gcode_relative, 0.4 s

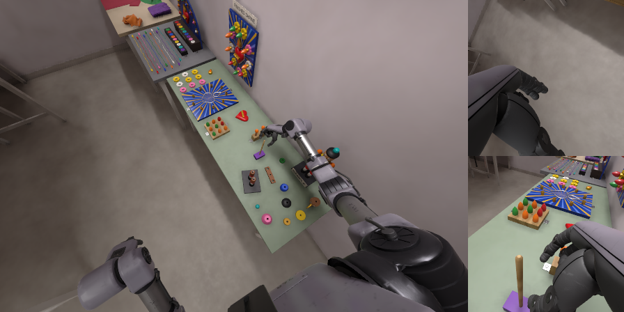R 524 -397 153, -9 42 -90, 99 10 -5, 32, tips 15 14 124, 23 78 126, 5 43 74, -11 40 66, -27 37 59. L 276 328 274, -34 28 -90, -93 1 36, 96, tips 15 12 123, 26 -105 124, 5 -106 125, -16 -106 122, -40 -102 103. Base. Head -28 66. Camera 213 -28 935, 36 -19 -91, -47 -88 0

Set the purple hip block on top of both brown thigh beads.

T1 G91 G1 X-15.8 Y4.4 Z-74.1 A0.0 B0.1 C-10.8 S31.9
M100 (base) -0.3 -0.2 0.0
